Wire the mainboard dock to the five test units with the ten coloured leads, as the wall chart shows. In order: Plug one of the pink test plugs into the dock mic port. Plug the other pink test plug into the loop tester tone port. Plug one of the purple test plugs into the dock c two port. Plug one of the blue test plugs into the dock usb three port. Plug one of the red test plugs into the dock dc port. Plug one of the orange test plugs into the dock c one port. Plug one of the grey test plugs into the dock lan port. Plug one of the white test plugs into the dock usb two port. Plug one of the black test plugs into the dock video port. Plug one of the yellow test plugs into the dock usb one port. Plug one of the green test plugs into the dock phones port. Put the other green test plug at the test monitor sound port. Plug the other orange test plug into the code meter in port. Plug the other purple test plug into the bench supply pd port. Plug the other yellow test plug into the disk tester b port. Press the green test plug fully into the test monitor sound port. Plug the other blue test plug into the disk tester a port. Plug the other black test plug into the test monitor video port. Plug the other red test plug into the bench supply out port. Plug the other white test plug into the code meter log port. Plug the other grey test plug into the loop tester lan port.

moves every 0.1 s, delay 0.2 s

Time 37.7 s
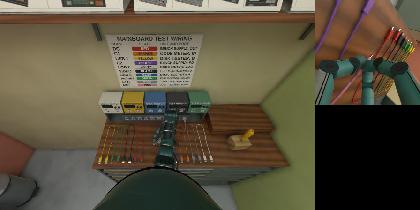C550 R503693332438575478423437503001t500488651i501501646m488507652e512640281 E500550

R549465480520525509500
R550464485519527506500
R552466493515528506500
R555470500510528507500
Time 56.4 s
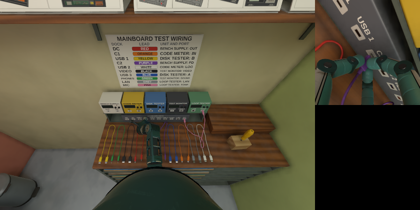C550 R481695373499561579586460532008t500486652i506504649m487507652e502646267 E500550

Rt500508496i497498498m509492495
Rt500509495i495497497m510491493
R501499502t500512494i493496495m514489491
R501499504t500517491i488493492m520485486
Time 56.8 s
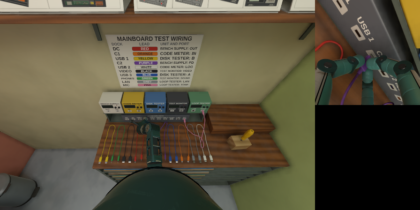C550 R481695373499562579586460532006t500486652i505503648m487507652e502646267 E500550

R500499505t500518490i488493491m520485485
R500500507i489494492m520485485
R500500510i490494493m520485486
R500500512m520485486
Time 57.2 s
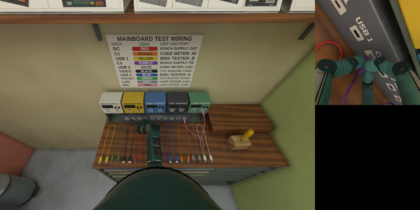C550 R481694373499561579586460532003t500486651i502501646m488507652e502646268 E500550

R500501514m520485486
Ri491495494m520485486
Ri494496496m520485486
Rm520485486
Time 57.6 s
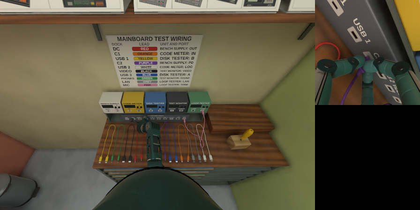C550 R481694376499562579586460532002t500487651i501500645m488507651e502645271 E500550

Rm520484486
R500500507m520484486
Ri494496497m520484486
R500500503t500516491i497498499m517485488
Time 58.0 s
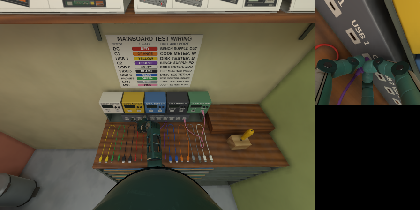C550 R481694376499562579586460532001t500486651i500500645m488507651e502645271 E500550

R500500497t500515492i498499500m515486489
R500501495t500514493i499499500m514486490
Rt500511494i502501501m511488492
R500500496t500509495i505503503m508490494
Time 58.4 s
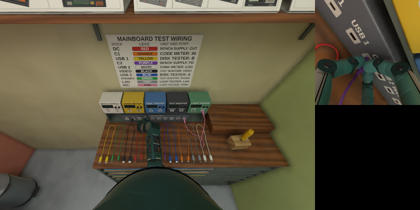C550 R481694375500561579586460531002t500486651i501500646m488507652e502645270 E500550

Rt500510495i504502502m509488493
Rt500512494i498499499m511488493
Rt500513493i494497496m512487491
Rm512489492
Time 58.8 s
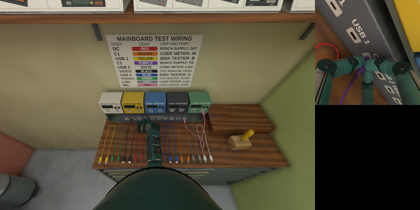C550 R481694374500561579586460531004t500486651i503502647m488507652e502646268 E500550

R500500498t500506497i500500499m506494496
R500500501t500499500i503502502m500500499
Ri504502502m499500500
R500500499t500498500i505503502m499501500
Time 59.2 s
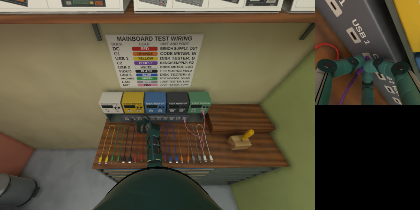C550 R481694374500561579586460531002t500486651i501500645m488507652e502646268 E500550

R500500497t500498500m499501500
R499501496t500498500i504502501m498501500
R500500494t500498500
R500500492t500499500
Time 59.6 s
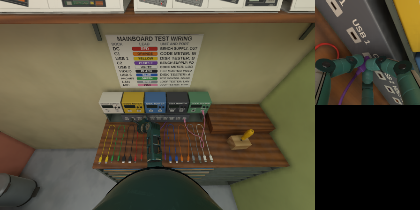C550 R481694374499561579586460532009t500483652i505503647m486508652e502646269 E500550

R500500493
R500500496i505503502m499501500
Rt500499500i507504503
Rt500499501i507504504
